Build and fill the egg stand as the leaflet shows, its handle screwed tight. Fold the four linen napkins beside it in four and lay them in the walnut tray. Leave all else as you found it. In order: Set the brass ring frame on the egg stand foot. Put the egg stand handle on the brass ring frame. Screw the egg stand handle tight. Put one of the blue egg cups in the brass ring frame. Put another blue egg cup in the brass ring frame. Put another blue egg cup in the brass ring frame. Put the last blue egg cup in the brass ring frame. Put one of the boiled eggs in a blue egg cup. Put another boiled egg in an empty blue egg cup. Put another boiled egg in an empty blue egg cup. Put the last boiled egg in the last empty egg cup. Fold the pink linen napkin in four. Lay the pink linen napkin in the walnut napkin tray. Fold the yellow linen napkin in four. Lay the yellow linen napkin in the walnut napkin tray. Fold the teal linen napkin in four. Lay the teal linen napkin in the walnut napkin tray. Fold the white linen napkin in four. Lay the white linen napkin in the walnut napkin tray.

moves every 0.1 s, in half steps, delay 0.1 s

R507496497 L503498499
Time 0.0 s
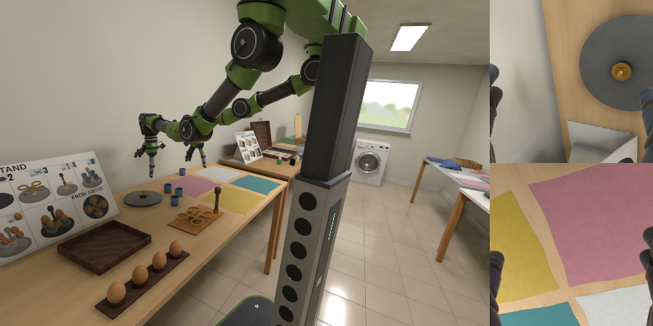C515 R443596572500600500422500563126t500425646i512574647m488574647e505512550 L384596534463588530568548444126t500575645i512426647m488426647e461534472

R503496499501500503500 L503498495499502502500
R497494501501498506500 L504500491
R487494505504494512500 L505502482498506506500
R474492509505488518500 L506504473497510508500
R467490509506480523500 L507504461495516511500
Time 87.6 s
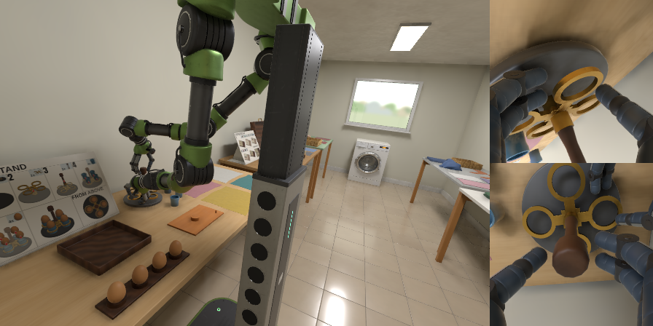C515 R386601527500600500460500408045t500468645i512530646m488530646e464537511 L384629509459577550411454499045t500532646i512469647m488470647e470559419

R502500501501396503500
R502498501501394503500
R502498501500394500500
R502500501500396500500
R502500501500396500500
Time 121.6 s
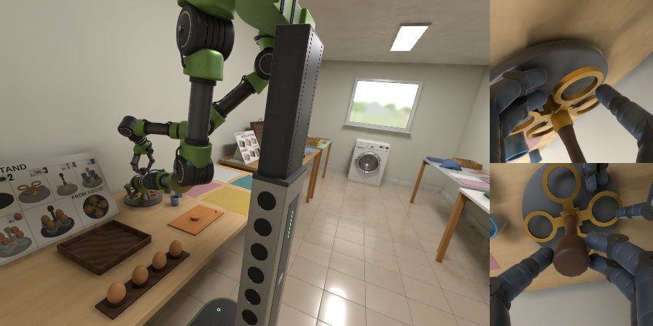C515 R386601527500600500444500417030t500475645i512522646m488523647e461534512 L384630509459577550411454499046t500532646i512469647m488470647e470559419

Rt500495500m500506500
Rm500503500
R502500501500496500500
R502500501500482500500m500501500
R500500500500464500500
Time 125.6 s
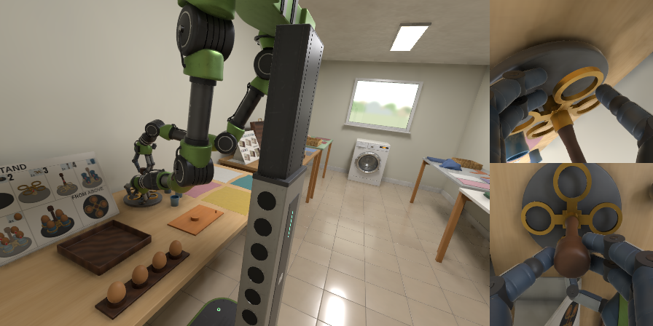C515 R386602527500600500595500469022t500479644i512518646m488519646e488551515 L384630509459577550411454499046t500532646i512469647m488470647e470559419

R500498500500540500500
R500498500500552500500
R500498500502560501500
R500498500502562501500
R500498500502562501500
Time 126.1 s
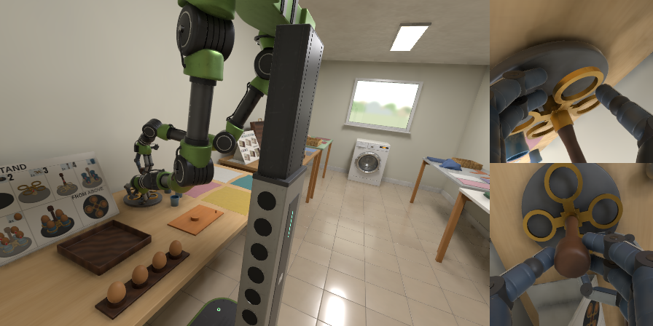C515 R386602527500600499583500445022t500479644i512518646m488519646e486551514 L384630509459577550411454499046t500532646i512469647m488470647e470559419

R500498500500562500500
R500498500501564498500t500517493i500487495m500484494
R500498500501564498500t500520492i500485494m500482493
R500498500500564500500t500522491i500483494m500480493
R500498500500562500500
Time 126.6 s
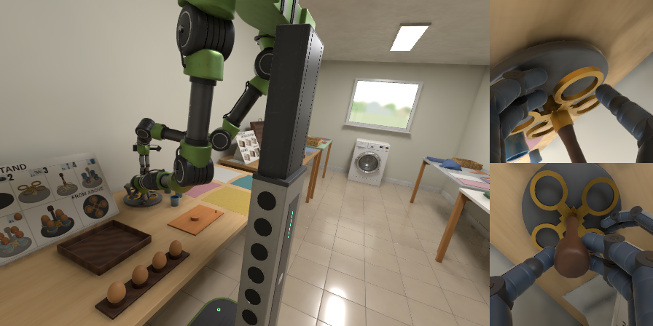C515 R386602527500600500550500413022t500479644i512518646m488518646e481548512 L384630509459577550411454499046t500532646i512469647m488470647e470559419

R500498500500562500500
R500498500501562498500m500480492
R500498500501564498500
R500498500500564500500
R500498500500564500500
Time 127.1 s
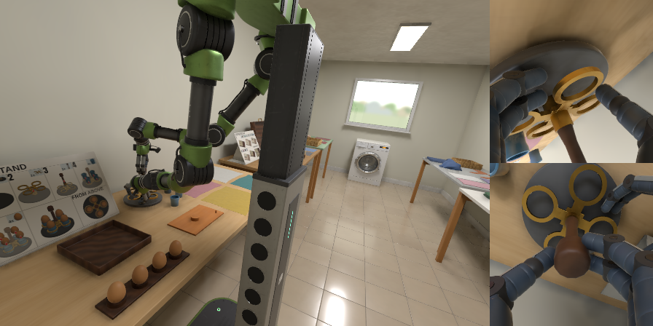C515 R386602527500600500506500400021t500479644i512518646m488518646e473543511 L384630509459577550411454499046t500532646i512469647m488470647e470559419

R500498500500562500500
R500498500501562498500
R500498500500560500500
R500498500500552500500
R500498500500542500500
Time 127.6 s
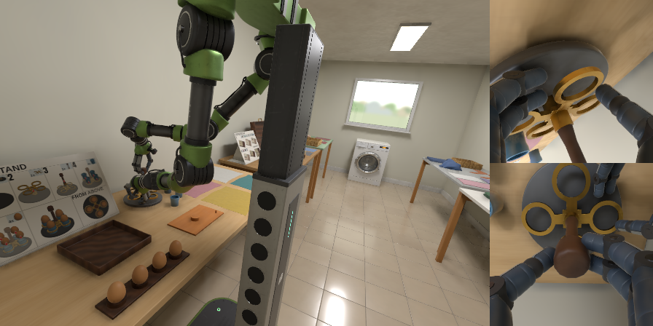C515 R386602527500600500461500408021t500479644i512518646m488518646e465538511 L384630509459577550411454499046t500532646i512469647m488470647e470559419

R500498500498526499500
hold
hold
hold
Rt500516494i500488496m500485495
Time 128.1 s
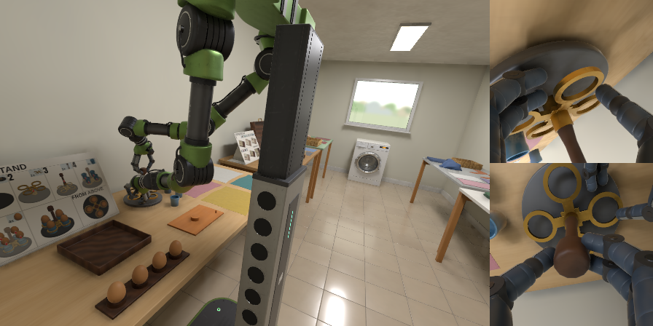C515 R386602527500600500444500417021t500479644i512518646m488518646e462535512 L384630509459577550411454499046t500532646i512469647m488470647e470559419

Rt500506499i500496499m500495499
Rt500499500i500501500m500501500
Rt500498500i500502500m500502500
Rt500497500i500503500m500503500
Rt500497500i500504500m500504500
Rt500491500i500511500m500510500
Rt500493500i500509500
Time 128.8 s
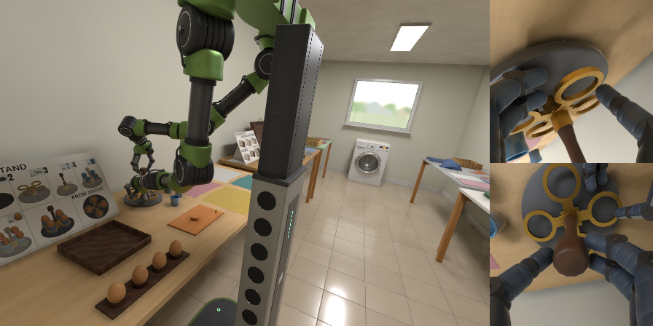C515 R386601527500600500444500417029t500475645i512521646m488521647e462535512 L384630509459577550411454499046t500532646i512469647m488470647e470559419

Rt500496500
Rt500499500
R500500500500498500500
R500500500500484500500
R500500500500464500500
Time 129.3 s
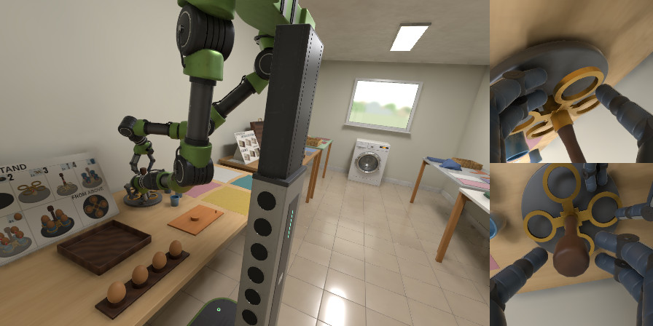C515 R386601527500600500445500417044t500469645i512530646m488530647e462535512 L384630509459577550411454499046t500532646i512469647m488470647e470559419

R502500501500436500500
R502498501500414500500
R502498501502402501500
R502498501502396501500
R503500499502396501500
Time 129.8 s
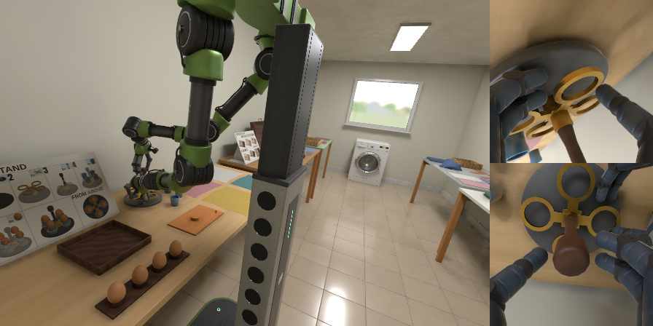C515 R386601527500600499487499401044t500469645i512530646m488530647e469541511 L384630509459577550411454499046t500532646i512469647m488470647e470559419

R502500501500394500500
R502500501500396500500
R502500501499396502500
R502500501501396503500
R502500501501398503500
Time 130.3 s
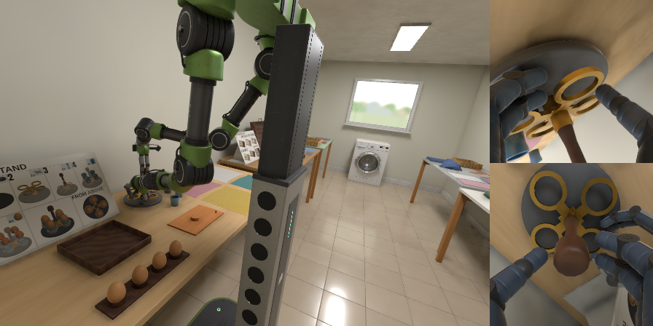C515 R386601527501600500559499420044t500469645i512530646m488530647e482548512 L384630509459577550411454499046t500532646i512469647m488470647e470559419

R500500500501412503500
R501500503499432502500
R501500503500458500500
hold
R500498500
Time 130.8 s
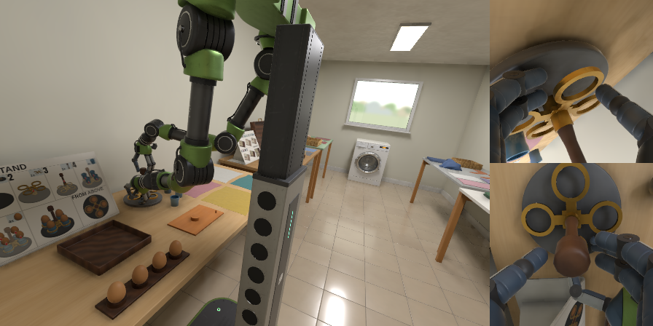C515 R386602527500600500594500467044t500469645i512530646m488530647e488551515 L384630509459577550411454499046t500532646i512469647m488470647e470559419

Rt500504500i500496500m500496500
Rm500495500
Rt500504500i500496500m500495500
Rt500504500i500496500m500495500
Rt500504500i500496500m500495500
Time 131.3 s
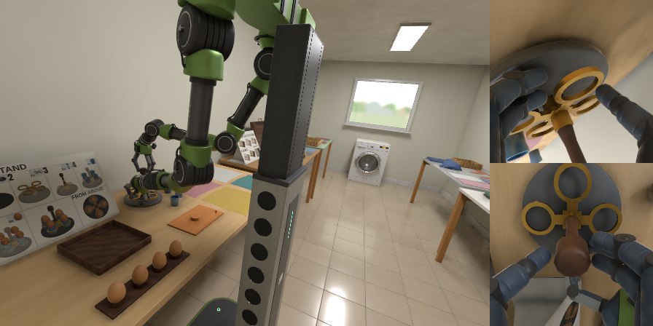C515 R386601527500600500595500469037t500472645i512527646m488526647e488551515 L384630509459577550411454499046t500532646i512469647m488470647e470559419

Rt500504500i500496500m500495500
Rt500504500i500496500m500495500
Rt500504500i500496500m500495500
Rt500504500i500496500m500499500
Rt500499500i500496500
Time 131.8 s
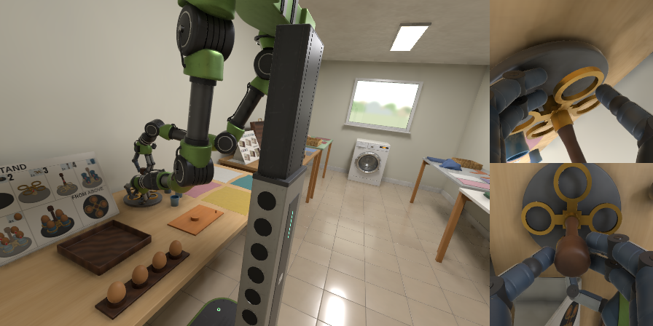C515 R386601527500600500595500469026t500477645i512521646m488520647e488551515 L384630509459577550411454499046t500532646i512469647m488470647e470559419

Rt500501500i500501500m500498499
Rt500509497i500494498m500491497
Rt500517493i500489496m500486495
Rt500518493i500487496m500485495
hold
Ri500488496m500485495
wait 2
R500500500500508500500
R500500500500518500500
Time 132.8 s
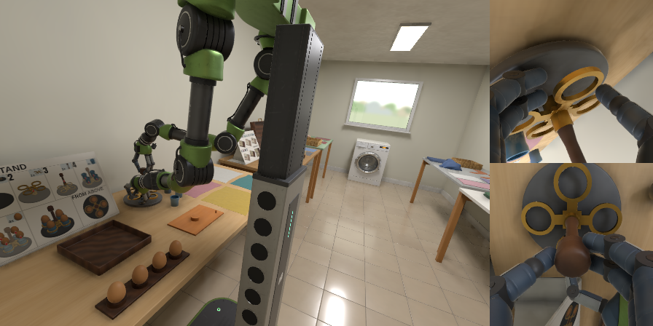C515 R386601527500600500595500469022t500479645i512519646m488519646e488551515 L384630509459577550411454499046t500532646i512469647m488470647e470559419

R501500498500532500500
R503500499499544502500t500519492i500486495m500483494
R502500501500550500500t500522491i500484494m500482493
R500500500500552500500t500523490m500481493
R501498498502552501500i500484494
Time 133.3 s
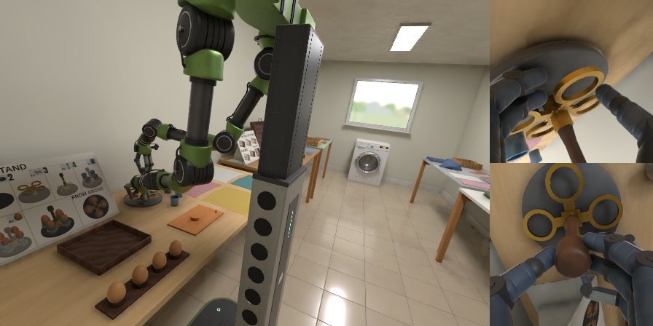C515 R386602527500600500584500446021t500480644i512518646m488519646e487551514 L384630509459577550411454499046t500532646i512469647m488470647e470559419

R501498498502554501500
R501498498502554501500
R500498500500554500500
R500498500500554500500
R498500499500554500500 Li500479502
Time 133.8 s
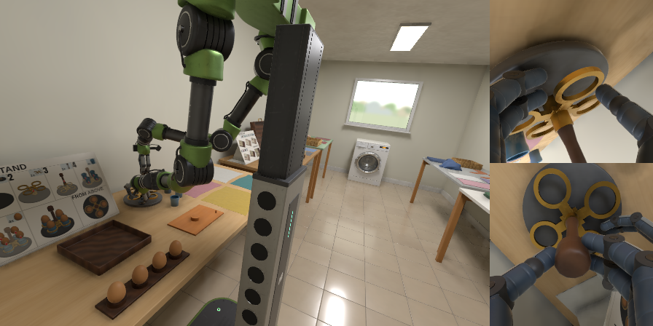C515 R386601527500600500558500418021t500480644i512518646m488519647e483549512 L384630509459577549411454499045t500532646i512469647m488470647e470559419

R498500499500554500500
R499500497500554500500
R499500497500554500500
R499500497500554500500
R497500498500554500500t500522491i500486495m500479492
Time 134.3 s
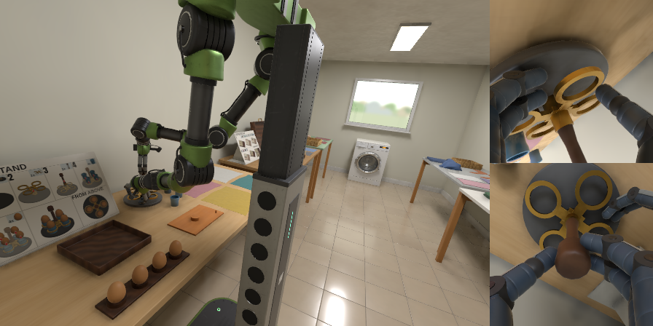C515 R386601527500600500523500403021t500480644i512516645m488520647e477546511 L384630509459577549412453499045t500532646i512469647m488470647e470559419

R494500498500556500500
R492498497500556500500i500489496m500477491
R491498499500554500500
R491498499500554500500
R490498501500554500500i500493497m500475491
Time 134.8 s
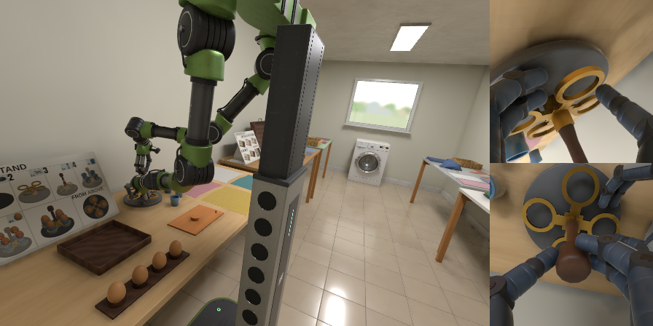C515 R387602527501600500485500401019t500481644i512512645m488521647e470542511 L384630509459576550412453499045t500532646i512469647m488470647e470559419

R488498499502554501500
R488498499501554503500
R488498499501546503500i500497499m500474490
R489498502499536502500
R489496502500522500500i500500499m500473489
